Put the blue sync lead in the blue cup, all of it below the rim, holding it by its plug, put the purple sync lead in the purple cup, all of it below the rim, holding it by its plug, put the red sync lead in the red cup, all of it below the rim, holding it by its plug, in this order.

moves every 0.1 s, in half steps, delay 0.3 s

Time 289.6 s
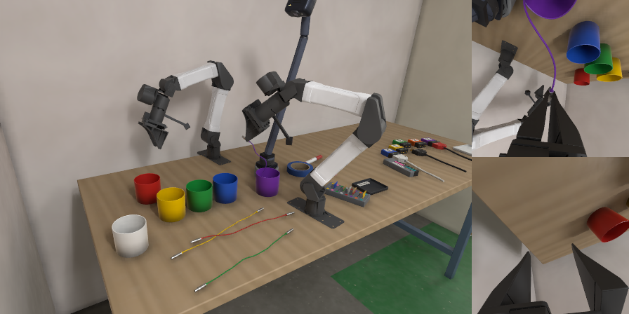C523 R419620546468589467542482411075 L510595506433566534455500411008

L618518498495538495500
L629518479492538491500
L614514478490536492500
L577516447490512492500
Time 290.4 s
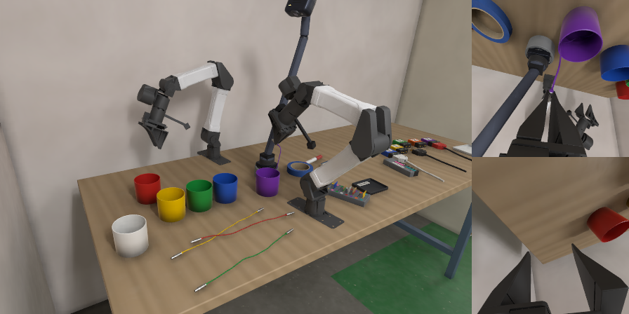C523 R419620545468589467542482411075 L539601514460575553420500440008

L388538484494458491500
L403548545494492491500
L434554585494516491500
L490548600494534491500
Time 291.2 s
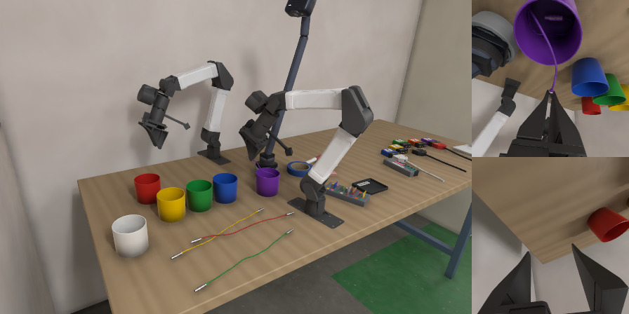C523 R419620546468589467542482411075 L517616514457584532440500420008

L538522439492488491500
L517540454492486489500
L505558473492490489500
L500570490492496491500
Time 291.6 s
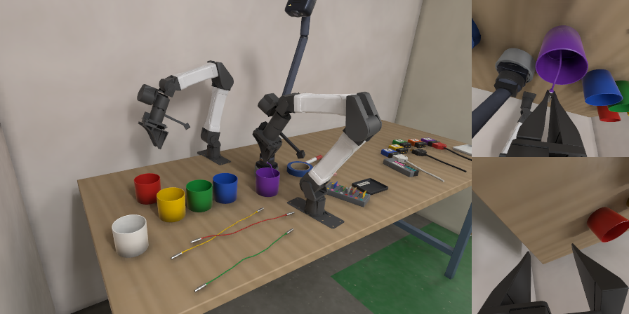C523 R419620546468589467542482411075 L529619512464587534431500428008

L496568499492498491500
L493554504489498488500
L495538503487500484500
L496520499
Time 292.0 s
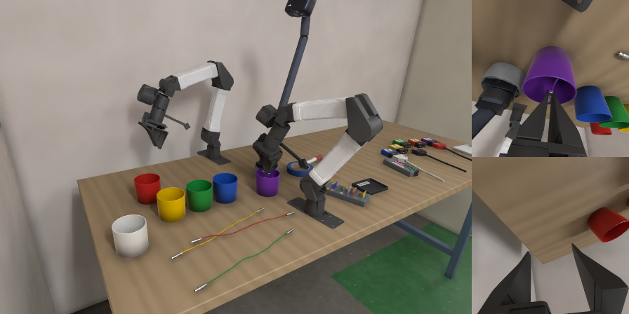C523 R419620546468589467542482411075 L530629508468590528435500424008

L494504501497498495500
L495496503
L496496503500500500500
L496498503500500500510
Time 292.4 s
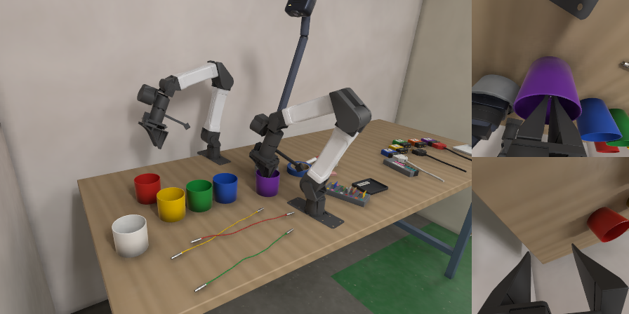C523 R419620546468589467542482411075 L530636508475595521435500424008

hold
hold
hold
L496494503
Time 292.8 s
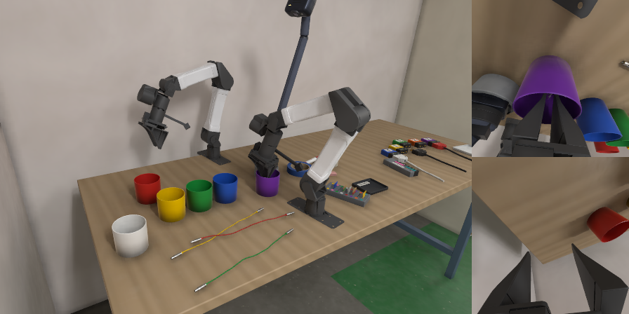C523 R419620546468589467542482411075 L530636508475595521435500424018

L496486501
L498472500
L500452498
L497432495
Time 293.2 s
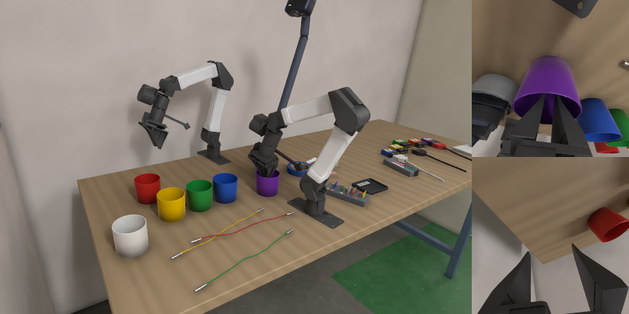C523 R419620546468589467542482411075 L530636508476595521435500424018

L480418473502496502500
L461420449502490502500
L440452418502474502500
L430490400500458502503
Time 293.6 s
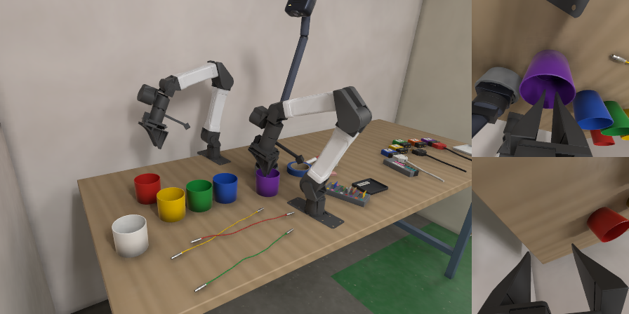C523 R419620546468589467542482411075 L529627507476595520435500424018

L422516390500446498500
L418522390502442500500
L423522393502440502500
L429518394500438502500
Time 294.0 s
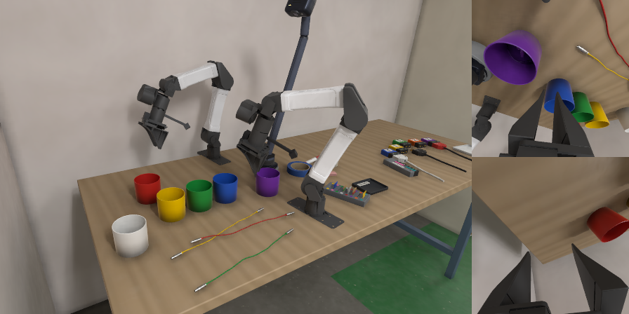C523 R419620546468589467542482411075 L517620490471595515454499411021

L427518397500436500500
L424520399500436500504
L424522399500436502500
L425522397498434502500
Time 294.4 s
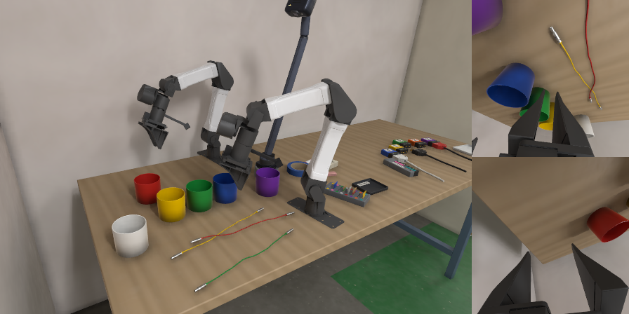C523 R419620546468589467542482411075 L505625472468595504488500401021

L433522404498440500500
L439524415498448500500
L448528429500460500500
L457530440500470500500
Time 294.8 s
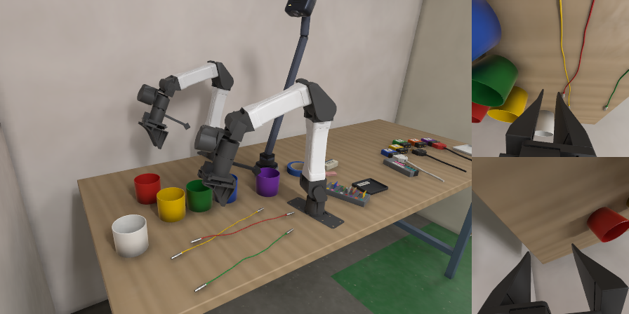C523 R419620546468589467542482411075 L489629451469595489536500407025

L466528454500480500500
L477522470
L488512482
hold
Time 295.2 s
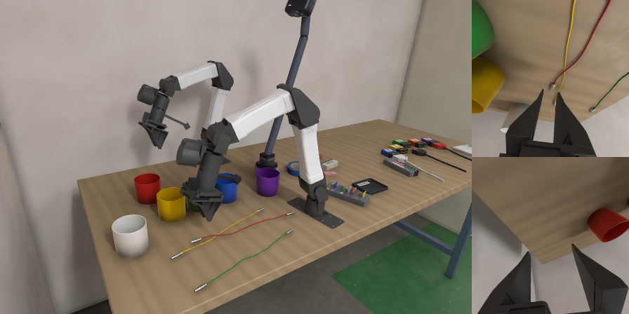C523 R419620546468589467542482411075 L480634438473595482558500418025

hold
L494502493498498500500
hold
L492504493
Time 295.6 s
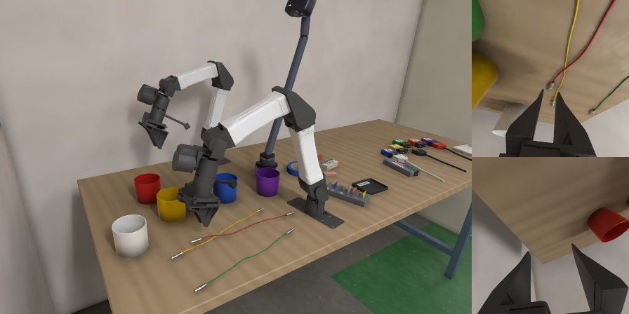C523 R419620546468589467542482411075 L478636436474595481559500420025

L489512488498500500500
L484524483
L480532484496502499500
L480536484496504499500
L480534484496504499500
L479532488496504499500
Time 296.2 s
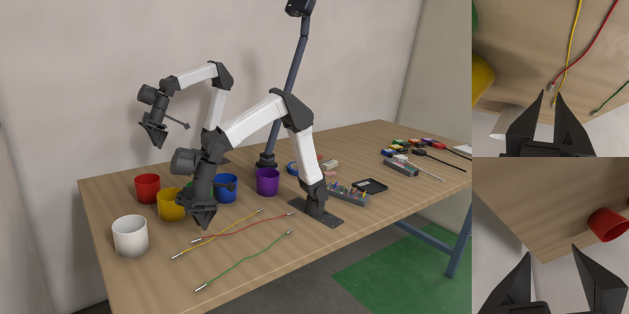C523 R419620546468589467542482411075 L477639435474595481559500419025

L485526489
L490524490
L493520495498502500500
L496522499
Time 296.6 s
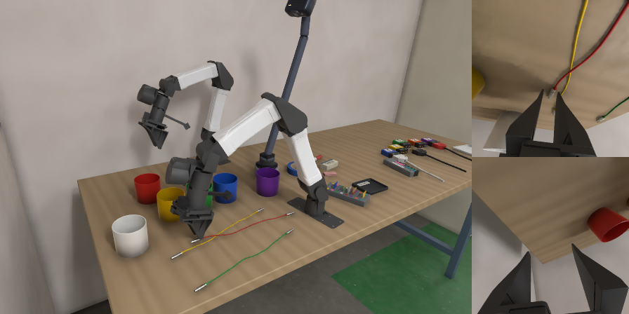C523 R419620546468589467542482411075 L474646433475595480557498418025

L497526496
L499530494498502498475
L500530492
L506530489
hold
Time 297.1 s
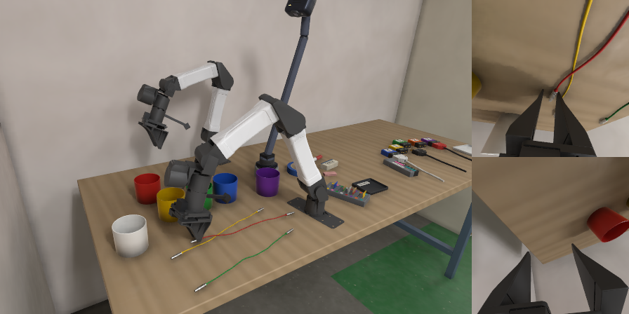C523 R419620546468589467542482411075 L473647433475595480557498418025

hold
L510522490497498496500
L512508489496498499500
L516482490495498503500
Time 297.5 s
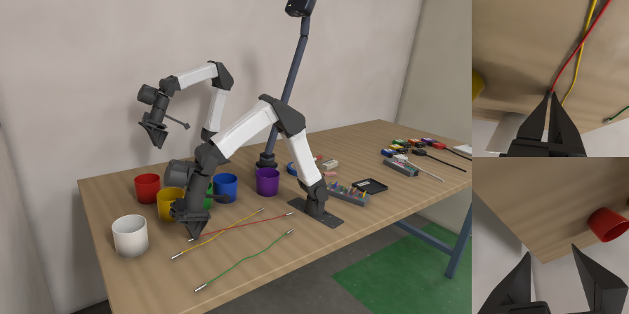C523 R419620546468589467542482411075 L472647433473594480556499417008

L521450492491500508500
L524414497487502517500
L528386506484502524500
L537374513483504528500
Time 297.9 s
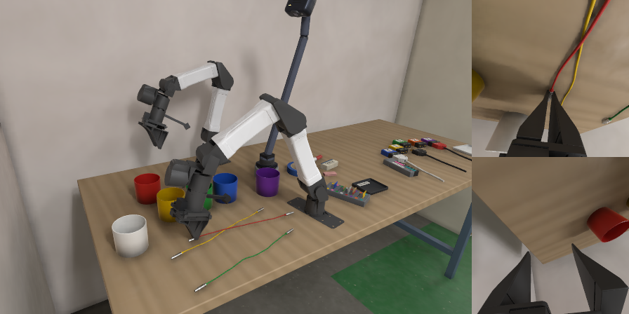C523 R419620546468589467542482411075 L473646433472594480556499417008

L546378517483504528500
L554388525483506526500
L557394531483506524500
L558396533483506524500
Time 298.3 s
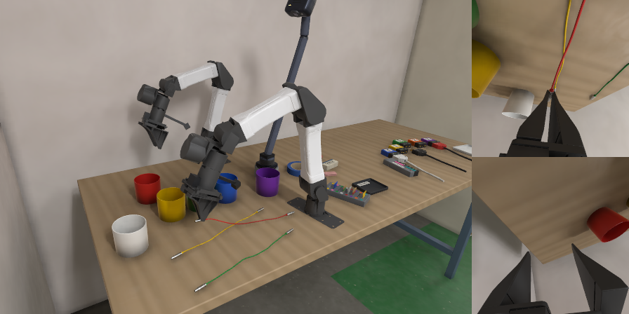C523 R419620546468589467542482411075 L478627434459587473555500416008

L557396531483506526500
L559398531483508526500
L564398532483508526500
L564398534483508526500
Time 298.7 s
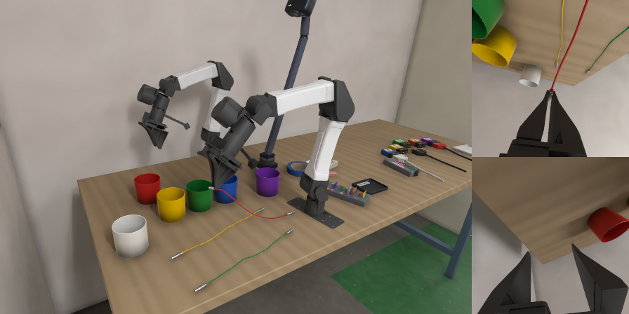C523 R419620546468589467542482411075 L487605439442573465552501414008

L564392534483508528500
L555380529482510530500
L542370526482510532500
L523366524483510534500
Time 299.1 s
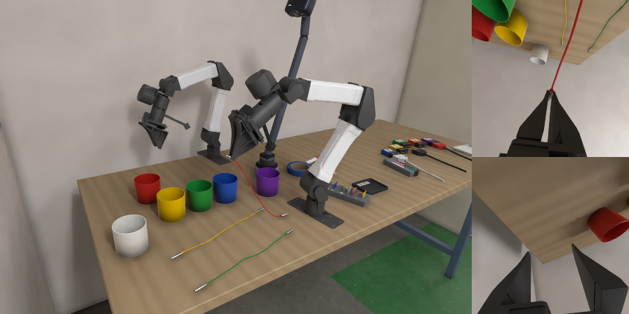C523 R419620546468589467542482411075 L499584445427557461547501412008

L503370524485512534500
L474384530486516530500
L444392536486518530500
L417410544489518527500
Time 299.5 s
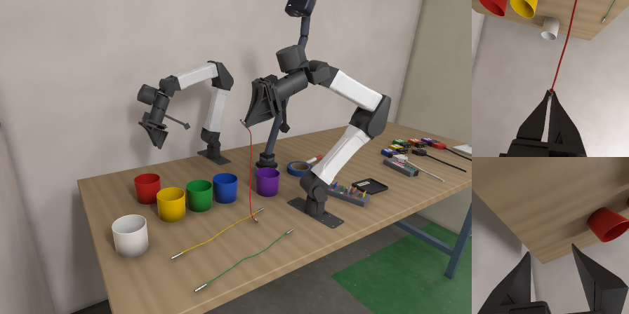C523 R419620546468589467542482411075 L506561450415535462541501409008

L400434547492518522500
L390452551495518517500
L391464553495518515500
L388472552497518513500
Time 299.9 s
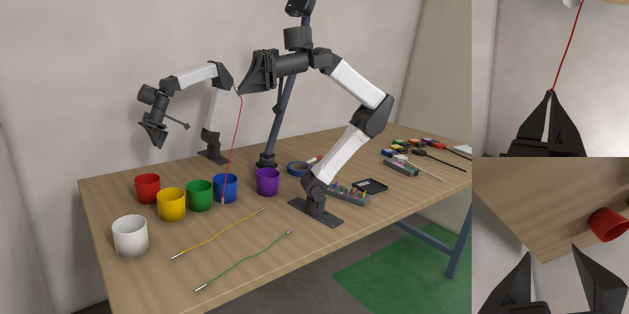C523 R419620546468589467542482411075 L497542457406517470530500405008

L388474552497518515500
L386476550497518515500
L385480555499518513500
L384486559499520513500
